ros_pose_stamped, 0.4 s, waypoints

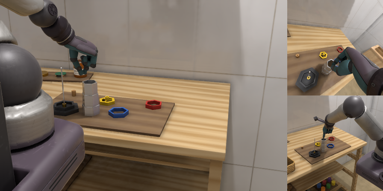R 546 64 159, 19 11 -98, 65 -76 4, 0, tips 15 39 124, 17 51 125, 6 44 67, -10 42 60, -22 40 54. Camera -423 -339 469, 91 20 -35, 21 -98 1
pose: {position: {x: 0.5463, y: 0.0643, z: 0.1592}, orientation: {x: -0.931, y: -0.348, z: -0.108, w: 0.018}}
gripper: {position: 0.0000}
thumb: {thumb_x: 0.0152, thumb_y: 0.0392, thumb_z: 0.1237}
index: {index_x: 0.0168, index_y: 0.0506, index_z: 0.1250}
middle: {middle_x: 0.0064, middle_y: 0.0438, middle_z: 0.0670}
ring: {ring_x: -0.0097, ring_y: 0.0418, ring_z: 0.0600}
little: {little_x: -0.0216, little_y: 0.0400, little_z: 0.0541}

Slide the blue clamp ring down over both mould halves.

pose: {position: {x: 0.5657, y: -0.0103, z: 0.1258}, orientation: {x: -0.923, y: -0.383, z: -0.036, w: 0.007}}
thumb: {thumb_x: 0.0152, thumb_y: 0.0424, thumb_z: 0.1229}
index: {index_x: 0.0172, index_y: 0.0476, index_z: 0.1241}
middle: {middle_x: 0.0064, middle_y: 0.0439, middle_z: 0.0681}
ring: {ring_x: -0.0098, ring_y: 0.0419, ring_z: 0.0599}
little: {little_x: -0.0206, little_y: 0.0400, little_z: 0.0551}
